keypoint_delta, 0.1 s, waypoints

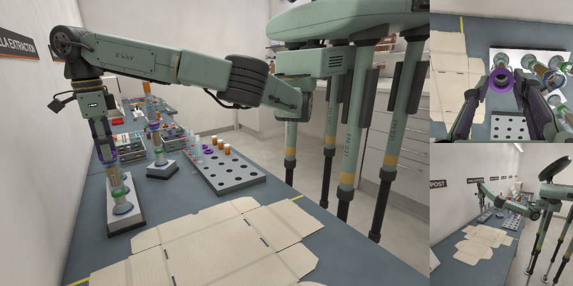R -291 193 516, 0 100 0, -47 0 88, 42. Base. Camera 1200, -3 36 93, 100 8 0

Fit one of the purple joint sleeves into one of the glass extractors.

R500500500498500504503500496 B500500500
